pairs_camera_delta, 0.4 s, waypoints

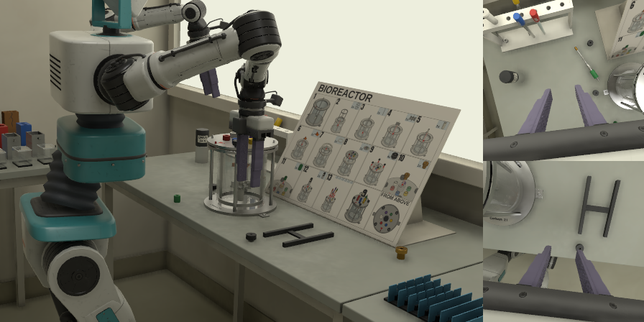R 17 46 1750, -5 97 24, 55 23 -80, 50. L -94 -218 2211, 19 92 35, 47 23 -85, 47. Base. Camera 607, 4 -97 -24

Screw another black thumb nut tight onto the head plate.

R: position x=+6 y=+75 z=-25 rotation rx=+1.5 ry=-33.9 rz=-8.8 | L: position x=+0 y=+0 z=+0 | base forward=+0 left=+0 turn_left=+0.0
